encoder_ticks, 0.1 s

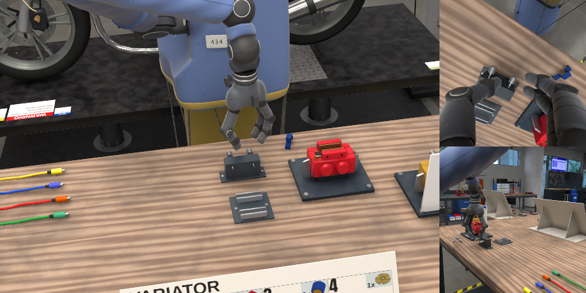R joints 128 26 -110 126 -68 26 76, 573 -40 87, 1 0 -100, -39 92 0, 45, tips 0 -34 177, 15 33 178, -15 33 178. Torso joints 649. Camera 1875 -270 1034, -80 9 -59, 16 99 -6
3508,2345,802,3486,1271,2343,2917,45,0,-34,177,15,33,178,-15,33,178,649

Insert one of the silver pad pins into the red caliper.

3505,2346,800,3487,1271,2338,2915,45,0,-35,176,15,33,178,-15,33,178,649
